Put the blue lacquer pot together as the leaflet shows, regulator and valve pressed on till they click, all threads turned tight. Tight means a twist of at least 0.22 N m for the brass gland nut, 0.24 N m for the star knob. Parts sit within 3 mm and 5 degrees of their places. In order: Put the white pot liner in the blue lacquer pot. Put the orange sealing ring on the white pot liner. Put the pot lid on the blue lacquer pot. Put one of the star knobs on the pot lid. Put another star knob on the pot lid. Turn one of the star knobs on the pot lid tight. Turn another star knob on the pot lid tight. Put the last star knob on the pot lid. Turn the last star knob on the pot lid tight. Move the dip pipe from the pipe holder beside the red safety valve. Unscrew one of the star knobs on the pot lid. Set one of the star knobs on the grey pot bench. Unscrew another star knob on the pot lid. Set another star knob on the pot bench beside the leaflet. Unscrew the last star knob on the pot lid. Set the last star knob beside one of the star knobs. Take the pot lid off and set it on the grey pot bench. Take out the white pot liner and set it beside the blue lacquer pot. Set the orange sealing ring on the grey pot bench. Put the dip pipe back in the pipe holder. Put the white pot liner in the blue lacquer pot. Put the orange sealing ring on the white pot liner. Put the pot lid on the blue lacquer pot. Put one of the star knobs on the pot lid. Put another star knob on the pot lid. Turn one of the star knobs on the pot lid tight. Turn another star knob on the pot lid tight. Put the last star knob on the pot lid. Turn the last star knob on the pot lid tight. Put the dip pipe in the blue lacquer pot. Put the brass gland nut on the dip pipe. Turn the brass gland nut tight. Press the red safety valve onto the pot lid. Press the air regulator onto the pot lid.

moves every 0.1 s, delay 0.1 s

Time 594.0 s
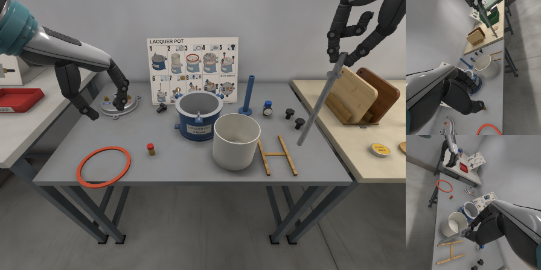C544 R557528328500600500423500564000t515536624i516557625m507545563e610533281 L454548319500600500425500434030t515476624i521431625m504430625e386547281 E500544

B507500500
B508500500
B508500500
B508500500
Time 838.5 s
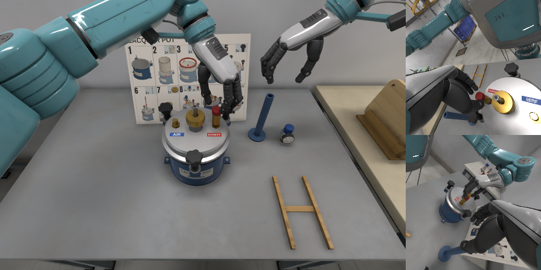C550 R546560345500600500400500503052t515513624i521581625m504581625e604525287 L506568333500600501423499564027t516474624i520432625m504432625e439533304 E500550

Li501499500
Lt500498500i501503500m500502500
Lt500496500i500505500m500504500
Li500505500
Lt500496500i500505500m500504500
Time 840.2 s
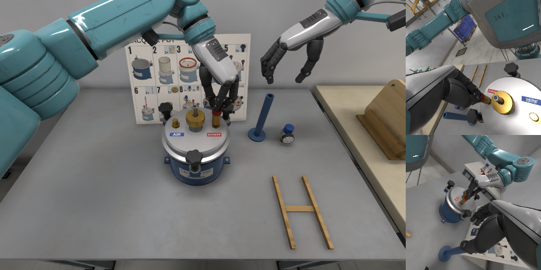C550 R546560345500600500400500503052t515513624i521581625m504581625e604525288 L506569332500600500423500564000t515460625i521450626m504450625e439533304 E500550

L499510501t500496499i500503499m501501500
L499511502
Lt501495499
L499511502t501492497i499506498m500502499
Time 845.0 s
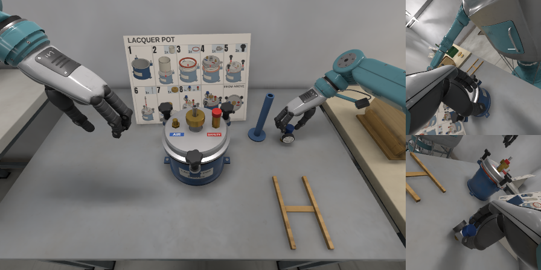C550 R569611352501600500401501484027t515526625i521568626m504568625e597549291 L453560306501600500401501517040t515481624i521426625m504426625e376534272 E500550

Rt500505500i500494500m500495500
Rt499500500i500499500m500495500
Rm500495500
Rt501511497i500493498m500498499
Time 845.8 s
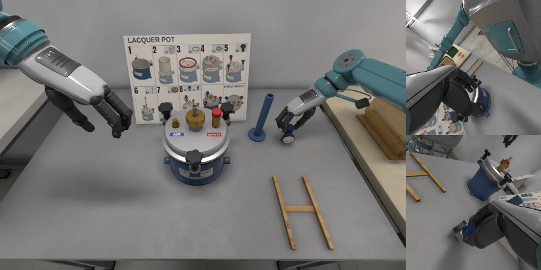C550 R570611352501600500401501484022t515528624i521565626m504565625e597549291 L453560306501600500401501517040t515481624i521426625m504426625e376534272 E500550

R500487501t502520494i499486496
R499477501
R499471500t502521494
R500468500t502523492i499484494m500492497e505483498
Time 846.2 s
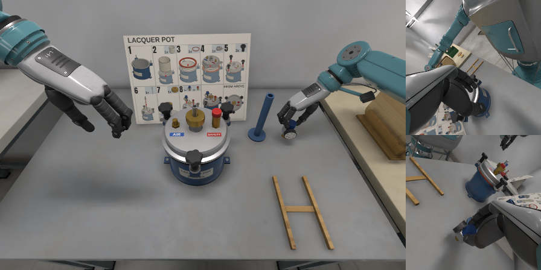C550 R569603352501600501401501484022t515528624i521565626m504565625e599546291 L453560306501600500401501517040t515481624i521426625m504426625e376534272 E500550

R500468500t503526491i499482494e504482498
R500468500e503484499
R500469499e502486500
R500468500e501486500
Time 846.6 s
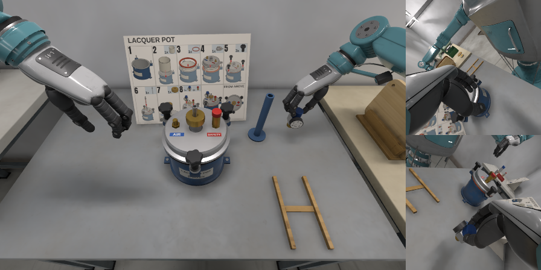C550 R569589352501600500401501484021t515528624i521565626m504565625e601539290 L453560306501600500401501517040t515481624i521426625m504426625e376534272 E500550

R500468500e499485501
R500468500e499485500
R499468500e497485502
R499469500e496486501
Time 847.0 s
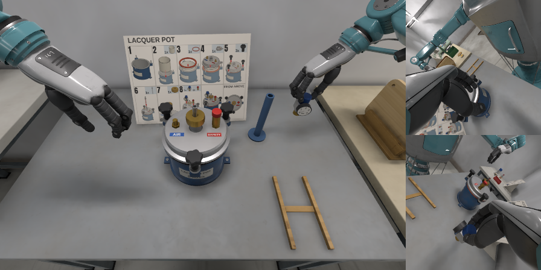C550 R570576352501600500401501484021t515528624i521565626m504565625e600533290 L453560306501600500401501517040t515481624i521426625m504426625e376534272 E500550

R498468500e495485501
R496468499
R493469498
R490471498
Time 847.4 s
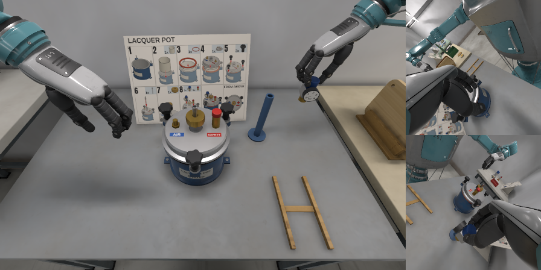C550 R568563352501600500401501484021t515528624i521565626m504565625e598527291 L453560306501600500401501517040t515481624i521426625m504426625e376534272 E500550

R487471498
R482473496
R477474495500499501500
R468477493e493486501
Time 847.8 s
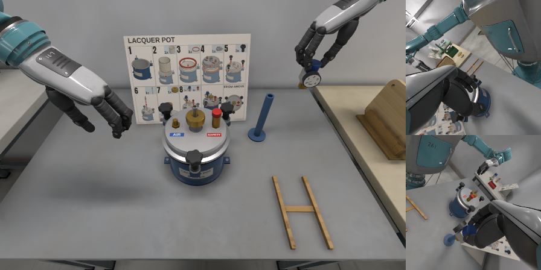C550 R561551351500600500401501483021t515528624i521565626m504565625e596522292 L453560306501600500401501517040t515481624i521426625m504426625e376534272 E500550

R458480491500499500500
R452485489500499500500
R448491489500498501500
R448496489
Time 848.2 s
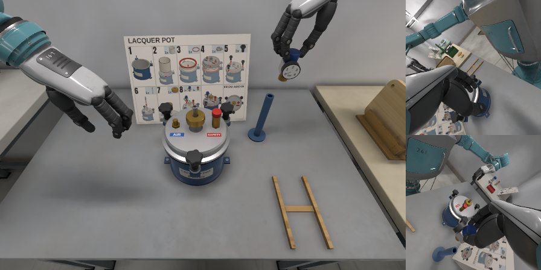C550 R541545347500600501402500481021t515528624i521565626m504565625e591518293 L453560306501600500401501517040t515481624i521426625m504426625e376534272 E500550

R447499488500498500500e483496507
R447500488e480493507
R447500489500498501500
R447500489
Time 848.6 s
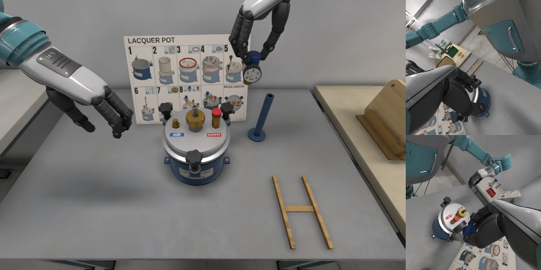C550 R519545342501600500402501479021t515528624i521565626m504565625e583517297 L453561306501600500401501517040t515481624i521426625m504426625e376534272 E500550

R447500489499499501500
R447500488500499500500e468494507
R448501488500498500500e466493505
R451506489
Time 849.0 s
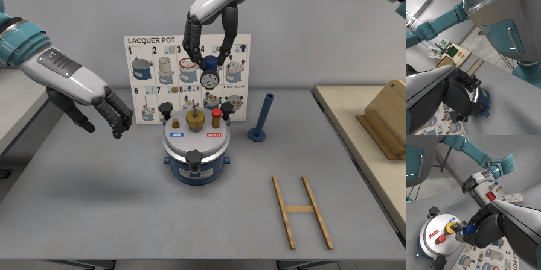C550 R496545337501600500403501477021t515528624i521565626m504565625e569515300 L453560306501600500401501517040t515481624i521426625m504426625e376534272 E500550

R456515491500499501500
R466525493500499501500
R478533495
R488533497
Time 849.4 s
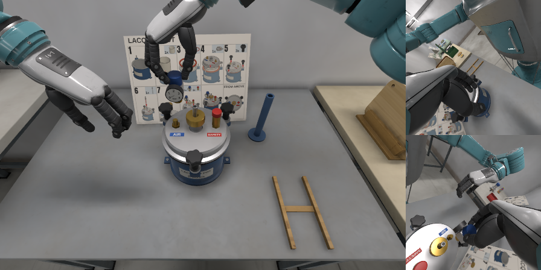C550 R482555333500600499403500475021t515528624i521565626m504565625e560519302 L453560306501600500401501517040t515481624i521426625m504426625e376534272 E500550

R495528499e502511502
R499518500
hold
R501501500
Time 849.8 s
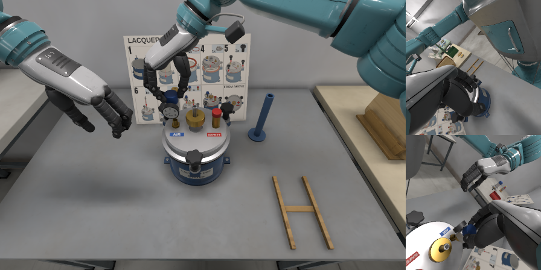C550 R480563333500600500403500475021t515528624i521565626m504565625e561523302 L453560306501600500401501517040t515481624i521426625m504426625e376534272 E500550

hold
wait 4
R500500499500499500500
R500500498
R500500497501498500500
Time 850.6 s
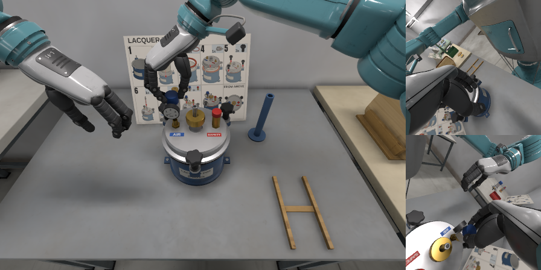C550 R480563333500600500403500475021t515528624i521565626m504565625e561523302 L453560306501600500401501517040t515481624i521426625m504426625e376534272 E500550

R500500497
R500500497500498500500
R500500497
R500501497500499500500
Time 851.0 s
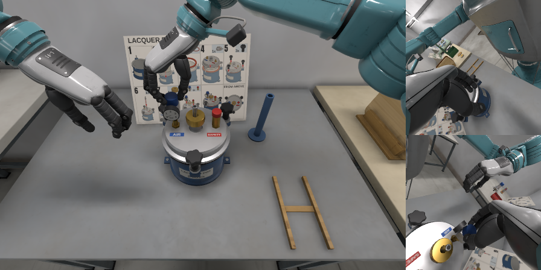C550 R480563331500600500404500472021t515528624i521565626m504565625e561523302 L453560306501600500401501517040t515481624i521426625m504426625e376534272 E500550

R500503499500499500500
R500504500
R500505500
R500505500
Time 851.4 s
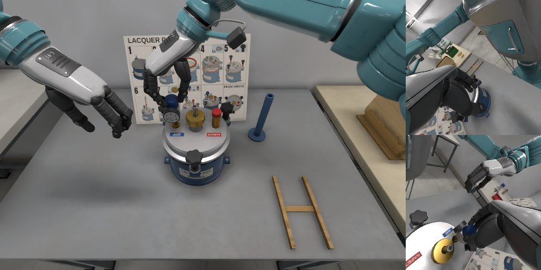C550 R480565331500600500404500471021t515528624i521565626m504565625e561524302 L453560306501600500401501517040t515481624i521426625m504426625e376534272 E500550

R500505500
R500504500
R500505499
R500505499
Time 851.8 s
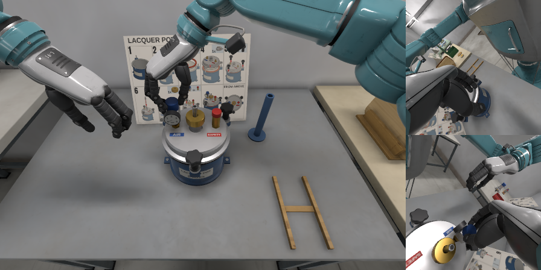C550 R480567331500600500404500471021t515528624i521565626m504565625e562525303 L453560306501600500401501517040t515481624i521426625m504426625e376534272 E500550

R500505500
hold
R500500500
hold
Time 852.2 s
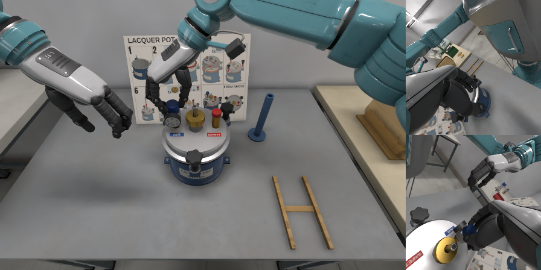C550 R480568331500600500404500471021t515528624i521565626m504565625e562526303 L453560306501600500401501517040t515481624i521426625m504426625e376534272 E500550

hold
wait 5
R499500501i499481493
R499501502
R499501502
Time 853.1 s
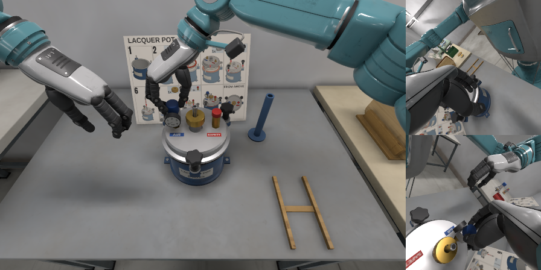C550 R480568332500600500404500471021t515528624i521565626m504565625e561526303 L453560306501600500401501517040t515481624i521426625m504426625e376534272 E500550

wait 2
R500502500
R500505500
R500507500
R500508501
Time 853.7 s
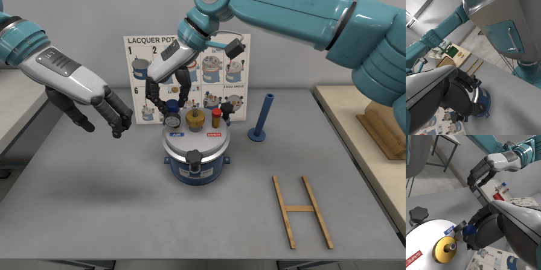C550 R480569332500600500404500471021t515528624i521564625m504564625e561526303 L453560306501600500401501517040t515481624i521426625m504426625e376534272 E500550

R500509501
R500510501
hold
R500511501
hold
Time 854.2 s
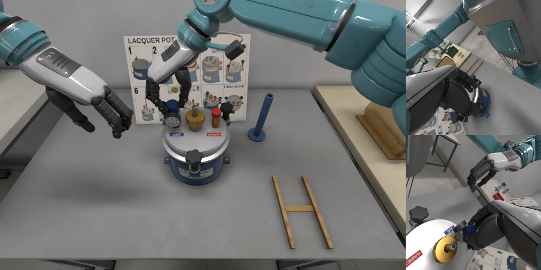C550 R480569332499600500404500471021t515528624i521564625m504564625e561527303 L453560306501600500401501517040t515481624i521426625m504426625e376534273 E500550

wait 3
R500509501
R500506501
R500503501
R500501501
R500498500
R500495500
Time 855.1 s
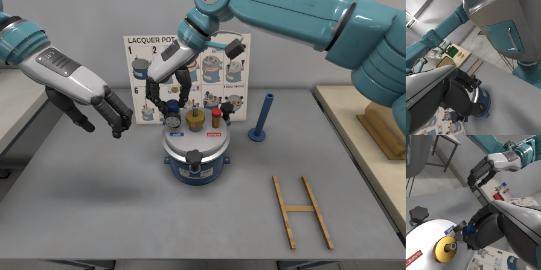C550 R480569332500600500404500471021t515528624i521564625m504564625e561526303 L453560306501600500401501517040t515481624i521426625m504426625e376534272 E500550

R500494501
R499493500
R499494500
hold
hold
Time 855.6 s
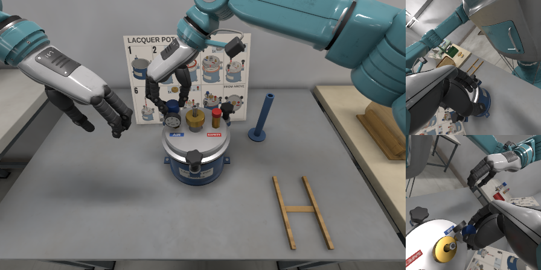C550 R480568332500600500404500471021t516528625i521564625m504564625e561526303 L453560306501600500401501517040t515481624i521426625m504426625e376534272 E500550

R500495500t501514496i500491497m500496498
Rt500501500i500500501m500500501
Rt500499500i500501500m500501500
R500495500t500499500i499501500m500502500
R500492500t500498499i500502499m500502499
R500485500t500498500i500503500m500503500
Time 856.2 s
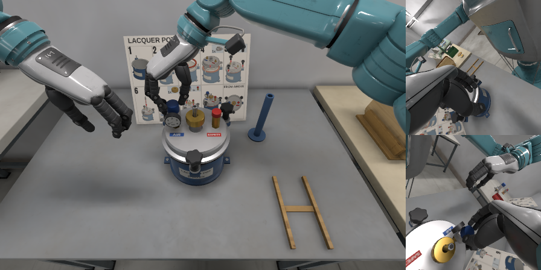C550 R480566332500600500404500471026t516526625i521566626m504566625e561525303 L453560306501600500401501517040t515481624i521426625m504426625e376534272 E500550

R502478500t500494500i500507500m500506500
R505476499m500506500
R515480499500501500500t499497500i500503500
R527487500500502500500e525490496
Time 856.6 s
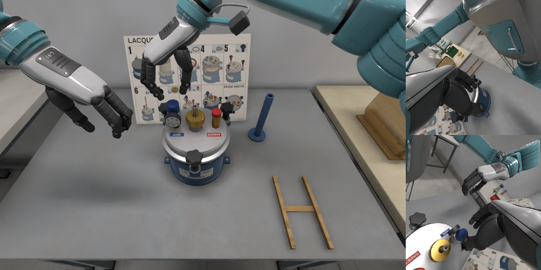C550 R482557332500600500404500471037t516521625i521573626m504572625e563521302 L453560306501600500401501517040t515481624i521426625m504426625e376534272 E500550

R540496500500503500500
R547502499500503500500
R550506499499503500500
R550507499499503499500
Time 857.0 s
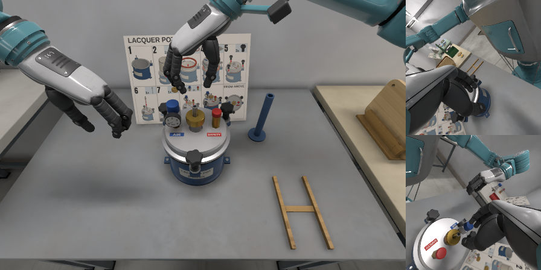C550 R501556331499600501403500476037t515520625i521573626m504573625e580521299 L453560306501600500401501517040t515481624i521426625m504426625e376534272 E500550

R550507499500503499500e541506485
R550506499500503500500e539505483
R548506499499503500500e535505482
R544506499e529505483
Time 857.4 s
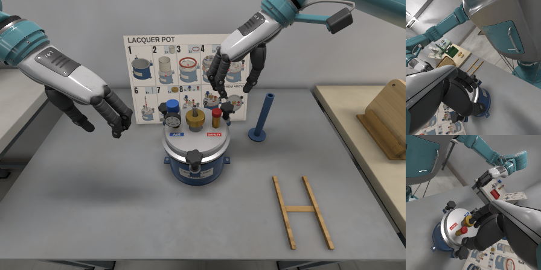C550 R520558331499600501402500480037t515520625i521573626m504573625e597524292 L453560306501600500401501517040t515481624i521426625m504426625e376534272 E500550

R534505499500502499500
R523503499
R511501500
R503500500499500500500
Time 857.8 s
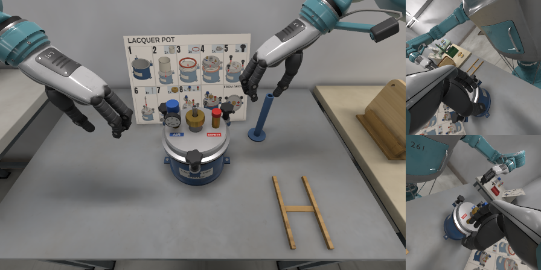C550 R533560331500600501402500482037t515520625i521573626m504573625e604526287 L453560306501600500401501517040t515481624i521426625m504426625e376534272 E500550

hold
R500500500
hold
hold
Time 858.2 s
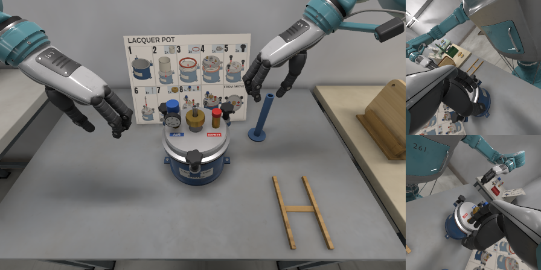C550 R533560331500600500402500482037t515520625i521573626m504573625e603526287 L453560306501600500401501517040t515481624i521426625m504426625e376534272 E500550

hold
hold
hold
hold
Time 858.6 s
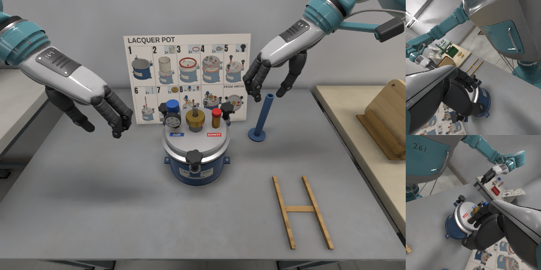C550 R533560331500600500402500482037t515520625i521573626m504573625e603526287 L453560306501600500401501517040t515481624i521426625m504426625e376534272 E500550

hold
hold
hold
hold
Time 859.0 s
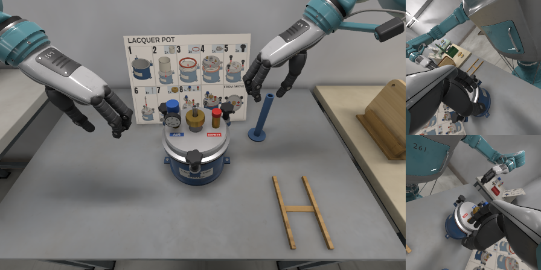C550 R533560331500600500402500482037t515520625i521573626m504573625e603526287 L453560306501600500401501517040t515481624i521426625m504426625e376534272 E500550

done
